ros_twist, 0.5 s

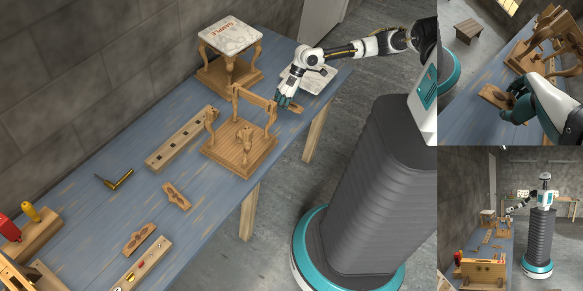R 345 -393 68, 1 -7 -100, 60 80 -5, 42, tips 16 16 124, 22 73 126, 4 73 125, -12 69 122, -28 88 110. Base. Camera 676 765 1268, -2 -62 -79, -100 3 0

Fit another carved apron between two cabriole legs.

twist: {linear: {x: 0.014, y: -0.060, z: 0.058}, angular: {x: -0.54, y: -0.01, z: 0.44}}
gripper: {position: 0.028}
thumb: {thumb_x: 0.000, thumb_y: 0.000, thumb_z: 0.000}
index: {index_x: 0.000, index_y: 0.000, index_z: 0.000}
middle: {middle_x: 0.000, middle_y: 0.000, middle_z: 0.000}
ring: {ring_x: 0.000, ring_y: 0.000, ring_z: 0.000}
little: {little_x: 0.000, little_y: 0.000, little_z: 0.000}
cmd_vel: {linear: {x: 0.000, y: 0.000}, angular: {z: 0.000}}
